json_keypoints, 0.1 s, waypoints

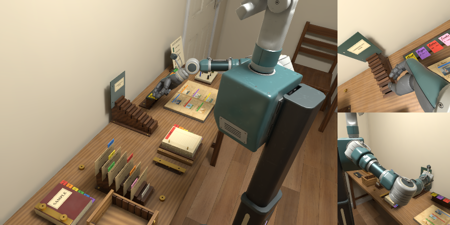R 563 -92 154, -14 83 -54, 86 -17 -48, 13, tips 15 33 124, 23 61 126, 6 61 126, -10 40 65, -21 39 58. Base. Camera -276 758 955, 53 -60 -60, -70 -71 9
{"arm": {"points": [579.5, -191.3, 218.9, 548.3, -89.0, 162.1, 576.8, -94.5, 146.2], "thumb": [14.8, 33.0, 124.3], "index": [23.3, 61.2, 125.7], "middle": [6.0, 61.0, 125.6], "ring": [-9.7, 40.3, 65.3], "little": [-21.2, 39.0, 57.6]}, "base": [0.0, 0.0, 0.000]}

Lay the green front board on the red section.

{"arm": {"points": [642.1, -184.8, 223.9, 631.2, -75.4, 172.9, 663.2, -79.8, 167.3], "thumb": [14.8, 32.8, 124.3], "middle": [6.0, 60.9, 125.6], "ring": [-9.7, 40.3, 65.6], "little": [-21.4, 38.9, 59.0]}, "base": [-0.5, -0.4, 0.000]}
